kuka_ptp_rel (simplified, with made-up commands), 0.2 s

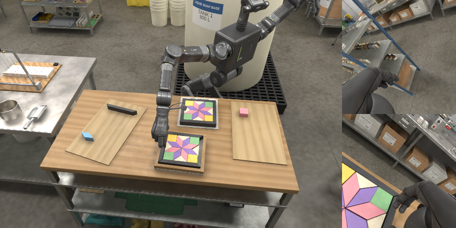R joints 48 112 -68 67 108 -39 10, 245 -833 97, 2 -1 -100, 62 -78 3, 30, tips 15 24 124, 24 69 125, 7 69 126, -10 40 66, -21 40 59. L joints 163 62 -86 107 115 -115 51, 264 288 452, 0 0 -100, -100 0 0, 96, tips 15 12 123, 21 -106 124, 4 -106 125, -13 -107 122, -28 -104 102. Torso joints 241. Base. Camera 920 -1365 1100, -55 47 -69, 66 75 -1

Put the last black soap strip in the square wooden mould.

R: PTP_REL {A1 4.84, A2 5.17, A3 -7.23, A4 3.20, A5 3.75, A6 1.65, A7 -3.92}
R: GRIP(29.8)
